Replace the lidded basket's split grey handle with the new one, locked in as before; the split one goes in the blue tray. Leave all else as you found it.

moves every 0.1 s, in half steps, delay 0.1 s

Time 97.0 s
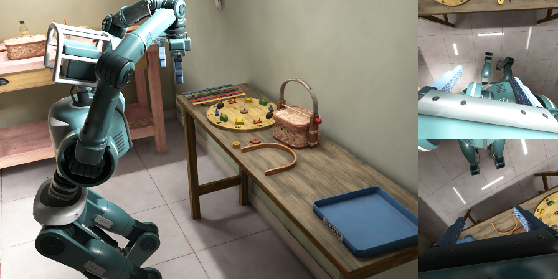C527 R471621598501600500488500599110e433593538 L453625649500600500512500401110e403600695

hold
B500499500
B501497502
B503495504
B505492506
B507489507
B508487509
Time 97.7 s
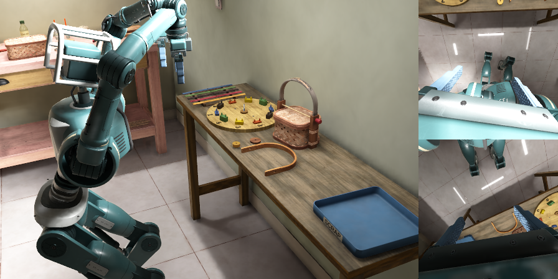C527 R473621597501600500487500599110e436593536 L454625648500600500513500401110e403600692

B509484511
B510482513
B512479514
B513477515
B514475517
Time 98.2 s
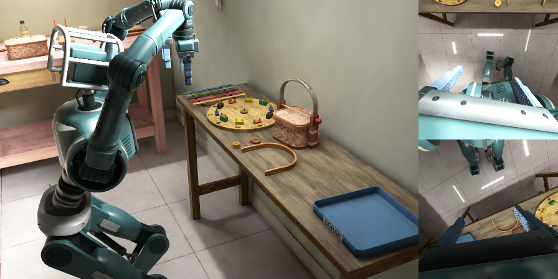C527 R479621592501600500483500598110e446593529 L459625642500600500518500402110e406600684

B516473519
B517471520
B518469521
B519468522
B520466524
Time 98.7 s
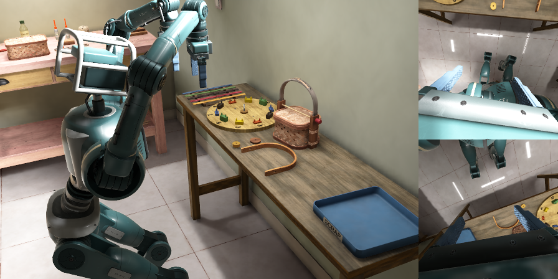C527 R490621585501600500475500597110e463593520 L466625633500600500525500403110e410600671

B521465524
B521463525
B522462526
B522462526
B523462527
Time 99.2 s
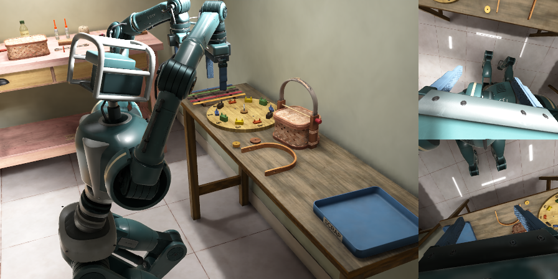C527 R504621577501600501466500594110e484593509 L476624623500600500534500406110e417600655

B523461527
B524460527
B524460528
B524460528
B523460527
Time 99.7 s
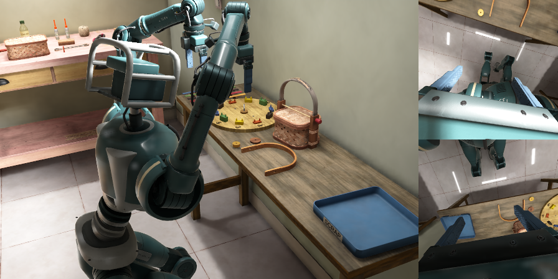C527 R521621571500600501457500590110e507593501 L488625613500600500543500410110e426600639

B523460527
B523462527
B523462526
B522463525
B521464525
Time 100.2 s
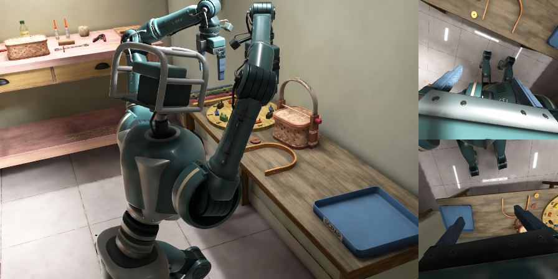C527 R538621566500600500448500585110e531593495 L501625605500600500552500415110e437600624

B520465525
B519467523
B519468522
B518470521
B517472519
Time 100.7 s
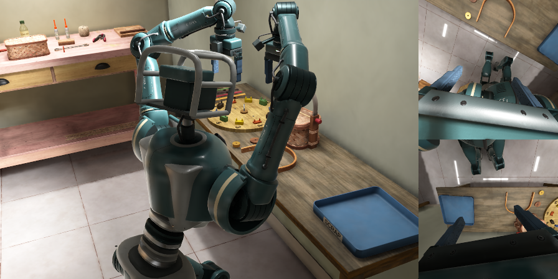C527 R553621563500600501441500581110e552593492 L513625598500600500559500419110e447600613

B515473518
B514475517
B513478516
B512480513
B510482512
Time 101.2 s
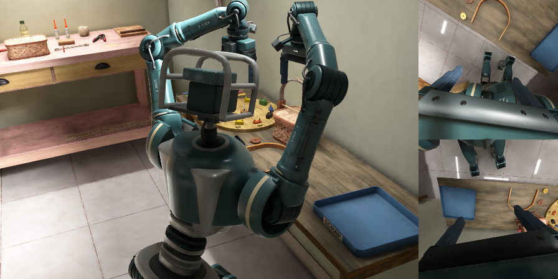C527 R564621562500600501436500577110e567593491 L522625595500600500564500423110e455600605

B508485510
B507488509
B506490507
B504493505
B502495503
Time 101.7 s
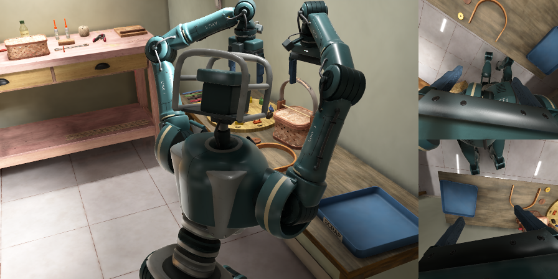C527 R570621562500600501433500574110e575593491 L527625593500600500567500426110e459600601

hold
hold
hold
R502506507501504502460 L514504502499498496460e507506512
R505514514502510507460 L532508504497494489460e515512523
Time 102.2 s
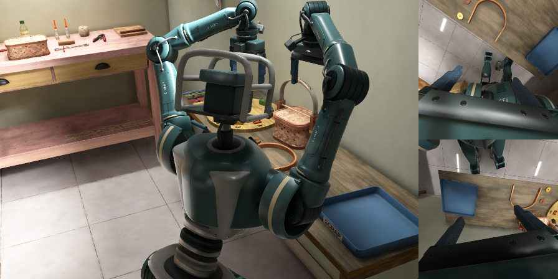C527 R571621561500600501433499574110e575593491 L527625592500600500567500426110e460601602

R510526525502516515460 L558514509493490480460
R511536536505522520460 L575518512491486473460e521518529
R515542543506528522460 L588520513490482468460e525522531
R515544543506530522461 L593522515488482468460e522520527
R515542545506528524500 L590520518488482466468
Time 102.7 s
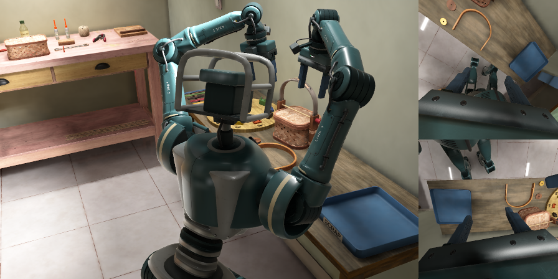C527 R574630570485599506450487585065e582597495 L545629595523597494573479435068e465605609

R515542543506528524500 L586520521490482466500
R515542545506528524500 L578520527490482466500
R515542545506528522500 L570522533490482466500
R517542546506530522500e524520513 L559522541491482464500e486526523
R517542546506530522500 L549522548491482464500e477528523
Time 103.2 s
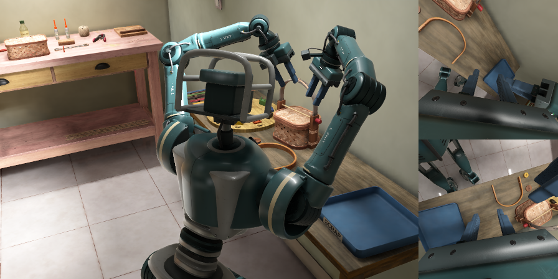C527 R578641582467593518478474594040e590604499 L566635602552585491572451451040e466611615

R517540546506528522500 L537522555488482466500e472534528
R517540546506528524500e538534512 L529524564488482466500e469540529
R517542546506528524500e543542509 L519526569490482466500
R519542546506528522500 L511524573490482466500
R519540546506530522500 L506524578490482466500
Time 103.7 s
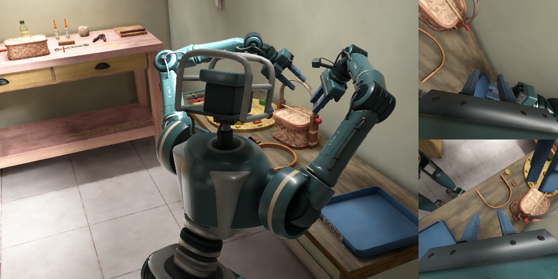C527 R582652594454582533510468594040e599613502 L575641618577564495559426468040e458622622

R516540548506530524500 L503526582490482466500
R519540546506528524500 L503526582490482466500
R521540547506528522500 L503524582490484466500
R521540547506530522500 L501524581490484466500
R521540547506530522500 L501524583490482468500e484540512
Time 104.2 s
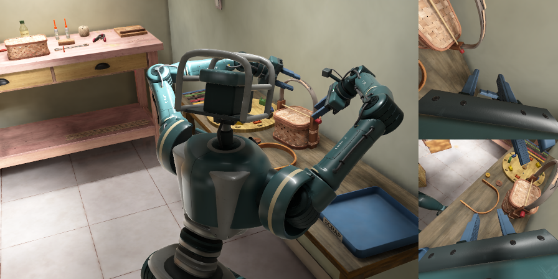C527 R587663607448569550541469586040e605622505 L576648640593537504537409483040e450637628

R521540547506528522500 L501524581488482468500e491540512
R521540545506528524500 L501522581488482466500
R521540545506528522500 L500522579490482468500
R521538545506528522500 L499522572491484471500
R521538545506528522500 L500518556494488476500
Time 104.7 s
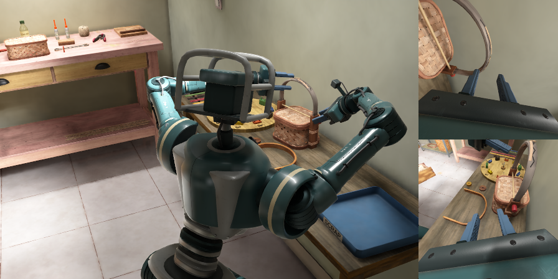C527 R593674620450555567568477569040e610633509 L576654661598509517510401497040e450651632

R522540547506528522500e506540516 L497514541496492484500
R523538546506530522500 L499506520498496493500
R524538544506530524500 L498502506499498498500
R524538544506528522500
R522538541505526520500
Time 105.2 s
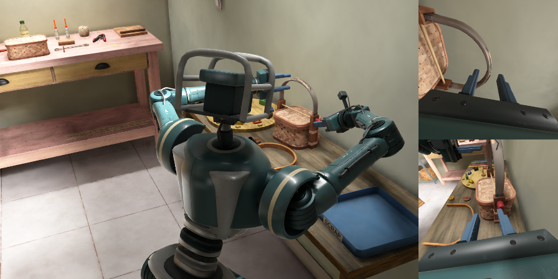C527 R599684632460541582588491547040e612646515 L575656668597500523500400500040e450658633

R516528531504520516500
R511518520503514511500
R506508510
R501502504
R500500500500500500500
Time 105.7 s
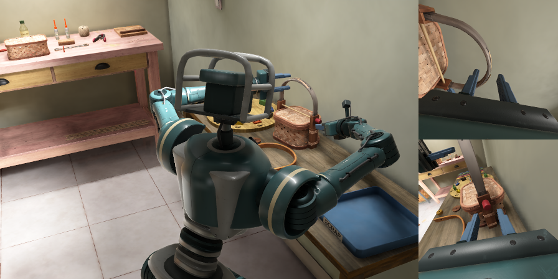C527 R602690638467534588594500535040e612652517 L575656668597500523500400500040e450658633

hold
L502500499500500500484
L512498495
L523494490
L533496492
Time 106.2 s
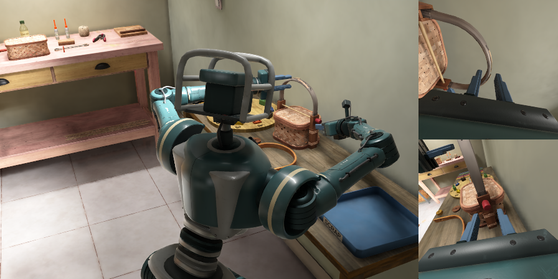C527 R602690638467534588594500535040e612652517 L578655667597500522500400500024e452655633

L537498502
L533502509
L523500506500502500500
L512500503
hold
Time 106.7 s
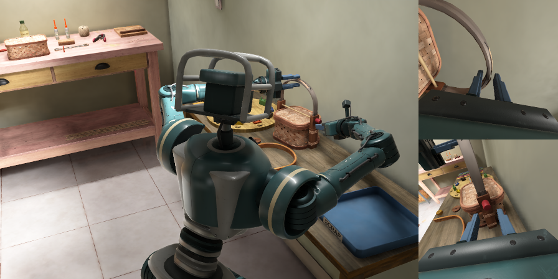C527 R602690638467535588594500535040e612652517 L585655668598500522500400500024e459656635

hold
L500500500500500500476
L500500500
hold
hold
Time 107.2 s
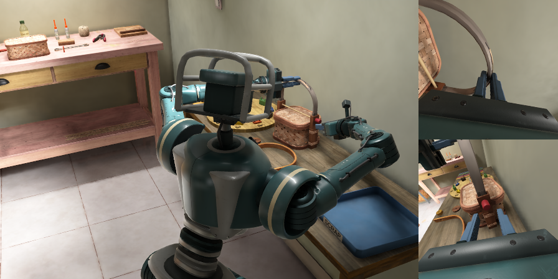C527 R602690638467534588594500535040e612652517 L585655668598500521500400500008e459656635

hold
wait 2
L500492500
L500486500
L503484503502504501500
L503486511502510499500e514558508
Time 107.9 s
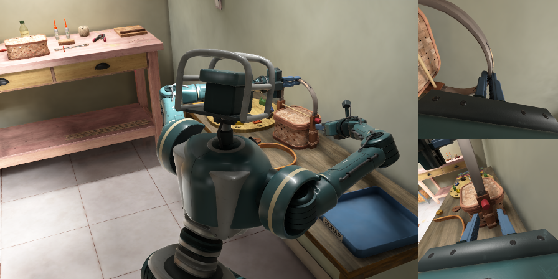C527 R602690638467535588594500535040e612652517 L585655668598501521501400501008e460656635

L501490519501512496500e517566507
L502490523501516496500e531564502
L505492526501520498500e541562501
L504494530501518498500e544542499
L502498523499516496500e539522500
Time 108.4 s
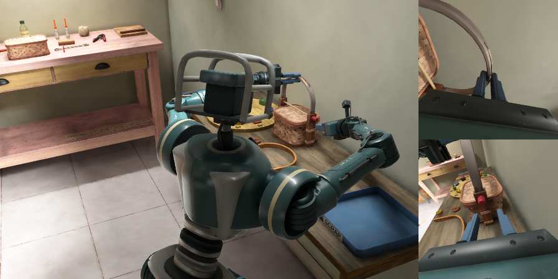C527 R602690638467535588594500535040e612652517 L586654674600501507501400500008e468672636

L501502511499510496500e523514500
L501508502
L498512499
L501516498
L500514500
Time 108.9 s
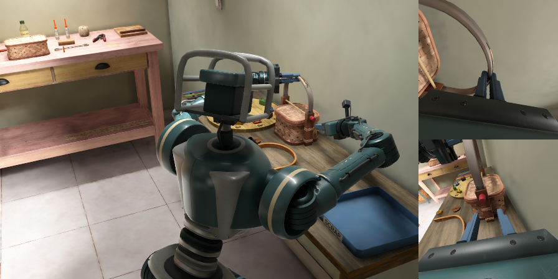C527 R602690638467534588594500535040e612652517 L586656676600499501499400501008e471675636

L502514501501500502500
hold
hold
R495500509
R489498518
R480496528
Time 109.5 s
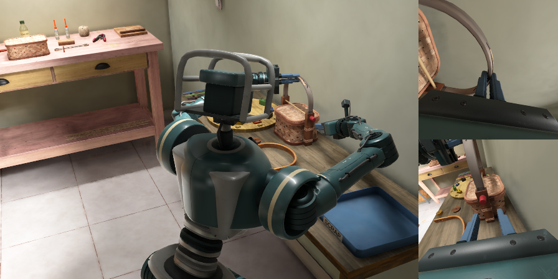C527 R601689640467534588594500535040e611652519 L586656676600498501498400500008e471675636

R478494536502502501490
R476494541
R480496542
R487500534
R492502523
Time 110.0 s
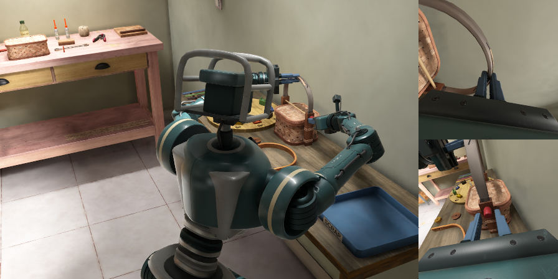C527 R595688649467534588594500535030e605653526 L586656676600498501498400500008e471675636

R497500512
hold
hold
R502502501500500500470
hold
hold
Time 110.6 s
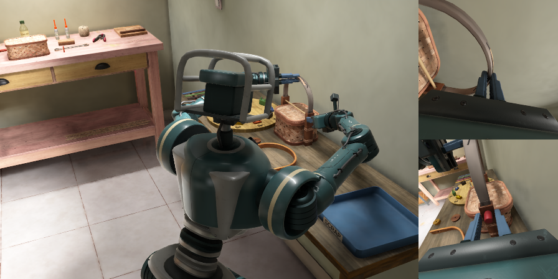C527 R595688651467534588594500535024e602655529 L586656676600498501498400500008e471675636

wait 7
R501502502
hold
R501502502
hold
hold
R503502495 L502518501
R508500486 L502522501
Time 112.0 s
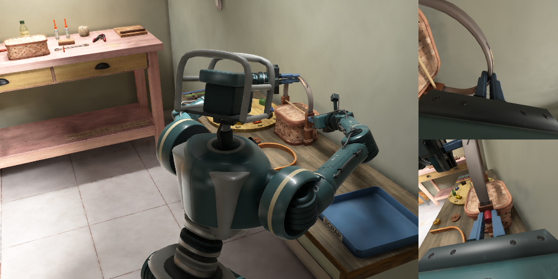C527 R595688650467533588594500535016e603655529 L586656676600498501498400500008e471675636

R516500465
R523500444
R531500423
R536500412e552472415
R535500408e547474411
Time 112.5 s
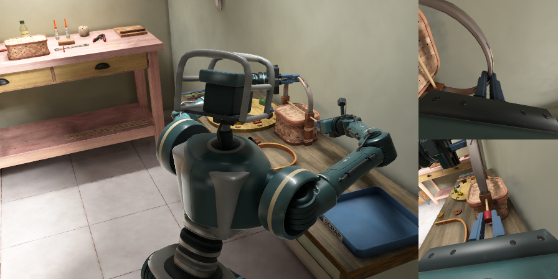C527 R601688635468533589594499534016e614650514 L586656676600498501498400500008e471675636

R535500410e542486414
R535500408e536490410
R537500408
R536500406
R535500408
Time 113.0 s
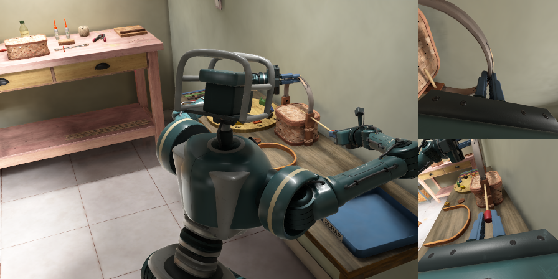C527 R609688612468534589594499534016e622648491 L586656675600498500498400500008e471675636

R535500410
R533500416
R526500433
R516500455
R508502477 L502522507
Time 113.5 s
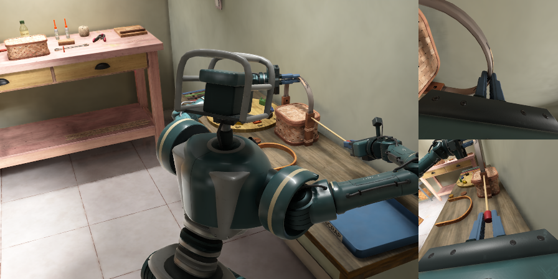C527 R616688594468534588594499534016e624648474 L586656676600498500498400500008e471675636

hold
hold
hold
R501500502
hold
hold
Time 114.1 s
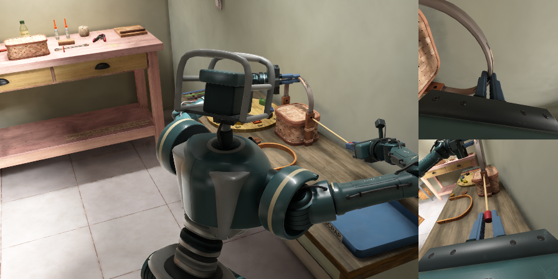C527 R617688593468534588594499535016e624648473 L587656676600498500498400500008e471675636

R501500504
hold
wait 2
R502492499 L500510506
R505480497 L500496506
R508458492 L499476504
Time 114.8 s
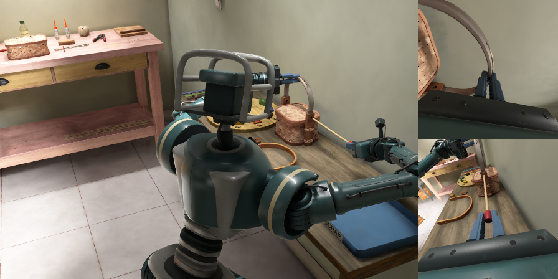C527 R617687593468534588594499535016e624647473 L587656676600498500498400500008e471675636

R511438489502498501500e489460487 L499454502
R515420483 L498444499
R517410484 L500446500
R517406482501500502500 L500448500
R516404479 L502450494499498502500
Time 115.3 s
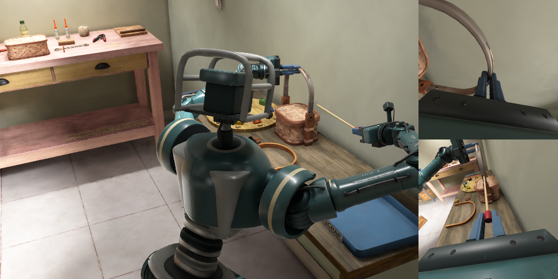C527 R621667589467533588594500535016e620635468 L587643676600500501500400500008e473667636

R518406480502498501500 L505466474493492504500
R517408482 L510482453483488508500
R514424485 L512498441478484511500
R511438489 L512504439478484511500
R508454492 L512508441479484509500
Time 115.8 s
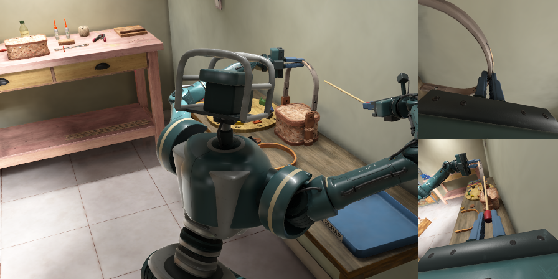C527 R625644584466532588593500536016e616627465 L589638666599506510505401512008e466654636

R503470495 L510510447481484509500e484420483
R503482497502500501500 L509512451481486509500e492434483
R503488497 L510514447479486509500e502472492
R502494499 L513522435476482512500e516498500
L513522427472478511500e526504503
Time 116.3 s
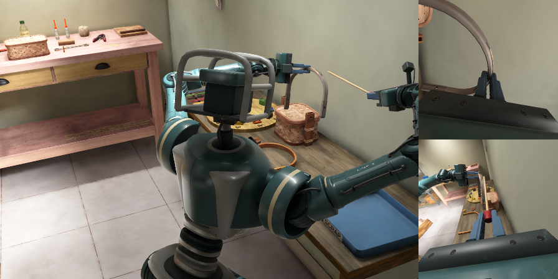C527 R626637583466531589593500536016e616626465 L592641651596518521511405531008e466643633

L513524421472478511500e535492499
L514528419472478513500
L516532417472478513500
L516536417472478513500
R500500500 L514540417472478513500
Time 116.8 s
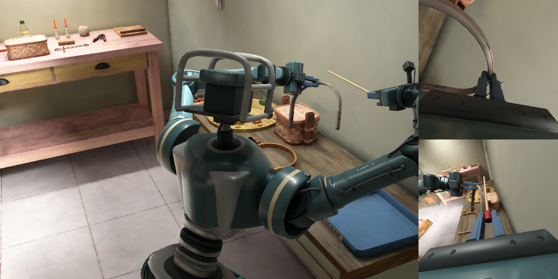C527 R626637583466531589593500536016e616626465 L596648629587536533513418556008e478639632

L512542416472478513500
L514544417472480513500e568476477
L515548415472480513500
L513550414472478513500
L513552414472478513500
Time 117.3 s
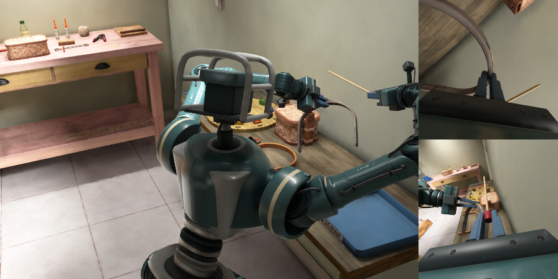C527 R626637583466531589593500536016e616626465 L599660607575555537508436577008e497634625

L513554414472480513500
L513554412472480513500
L513556412472478513500
L513558412472478513500e571508453
L511560412472480513500
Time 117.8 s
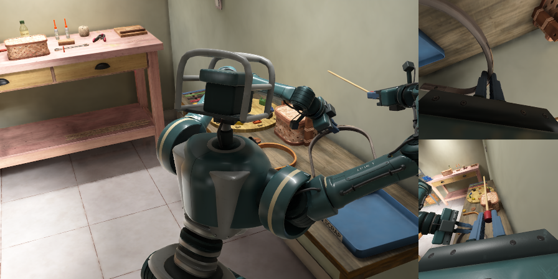C527 R626637583466531589593500536016e616626465 L603675584559573534497459591008e517635614

L511560412472480513500
L513562412472480513500
L513562412472480513500
L511562412472480511500
L511562412472480511500
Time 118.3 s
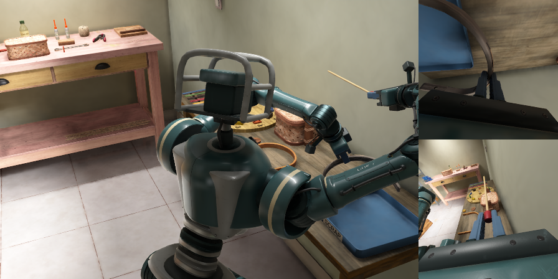C527 R626637583466531589593500536016e616626465 L606692560543587523483483597008e533643601

L512560418474480512500
L510550430478484511500
L507534450484490506500
L504520470491494504500
hold
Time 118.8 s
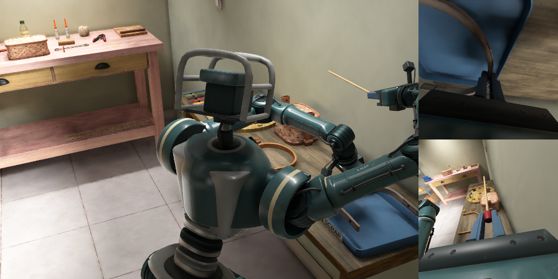C527 R626637583466531589593500536016e616626465 L609704542533594512469499595008e541652591

hold
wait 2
L500500500
hold
R499500498
hold
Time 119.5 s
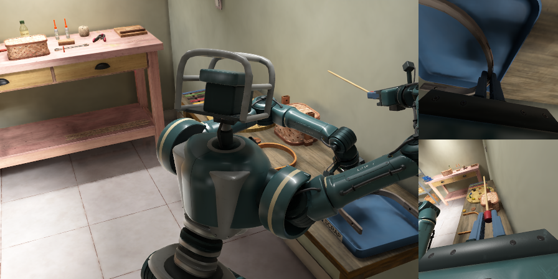C527 R626637583466531589593500536016e616626465 L609705541532594511469499595008e541652591

hold
L500500500498498499500
hold
hold
L500506500
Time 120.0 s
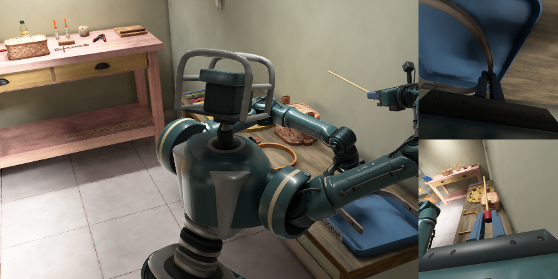C527 R626637583466531589593500536016e616626464 L609705541532594511468500595008e541652591

L500514500
L499528498
L499542498
L499544498
L498536499
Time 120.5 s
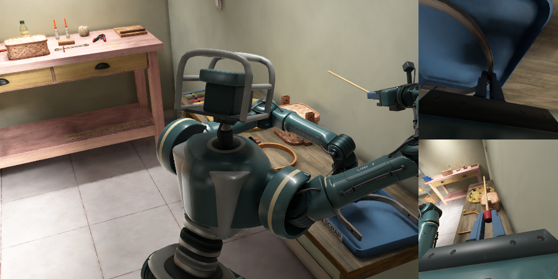C527 R626637583466531589593500536016e616626464 L608713541532594511468500595008e542656591

L500524500
L500518500
L500510500
hold
hold
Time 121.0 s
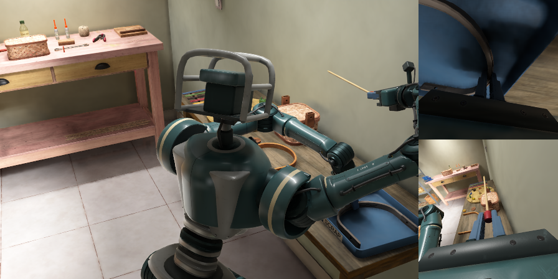C527 R626637583466531589593500536016e616626465 L608717541532594511468500595008e542658591

L500502500
L500504500
hold
L500504500
L500504500500498500500
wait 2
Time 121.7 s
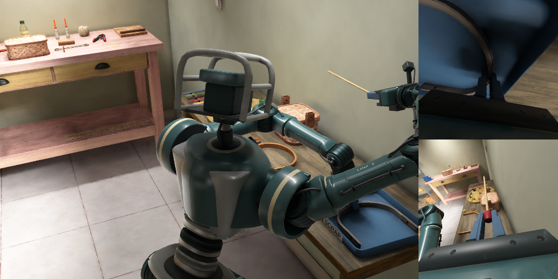C527 R626637583466531589593500536016e616626464 L608718541533594511467500595008e542658591

hold
L500502500500500500510
hold
hold
hold
L500498500500500500516
